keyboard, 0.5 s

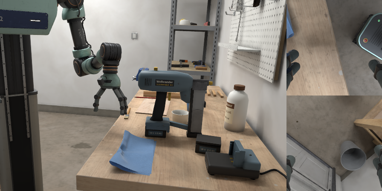R -372 142 481, 0 100 0, 80 0 60, 126, tips 0 -75 146, 12 74 147, -12 74 147. L -126 306 979, 1 99 -15, -90 7 42, 116, tips 0 67 146, 12 -66 147, -12 -66 147. Camera 397, 1 24 97, 100 -4 0

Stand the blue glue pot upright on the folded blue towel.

R> d1 L> d41 f5 w104 i9 e10 l3
